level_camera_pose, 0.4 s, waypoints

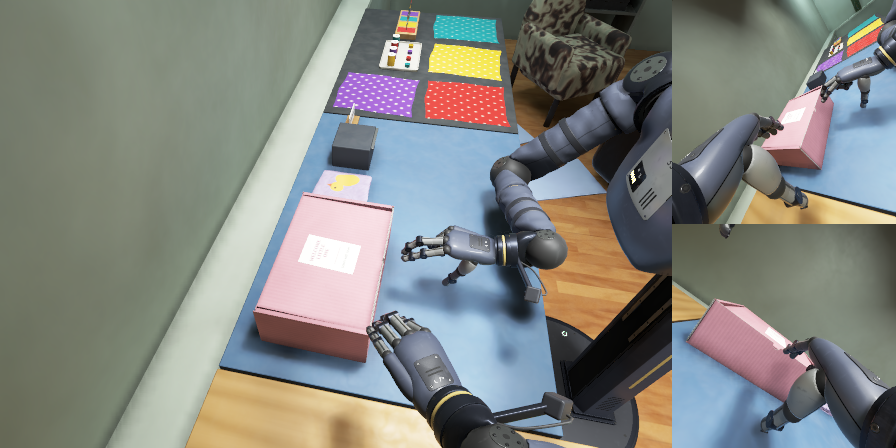R 184 694 517, -61 78 12, -77 -62 15, 96, tips 15 -12 123, 24 105 124, 7 106 125, -10 41 66, -21 39 59. L 103 585 268, -15 91 38, 33 40 -85, 96, tips 15 12 123, 21 -105 124, 3 -107 125, -13 -107 122, -28 -105 102. Base. Camera 1588, 0 73 68, 100 1 0
R546674379439578512423438515096t500500500i500500500m500500500r500500500l500500500 L526646317485591538533540415096t500500500i500500500m500500500r500500500l500500500 B500500500

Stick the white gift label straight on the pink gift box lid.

R553669388444582511419443515096i500501500l501500499 L526646317485592537533540415096t498501500i501499500m500500501r500501500 B501500500
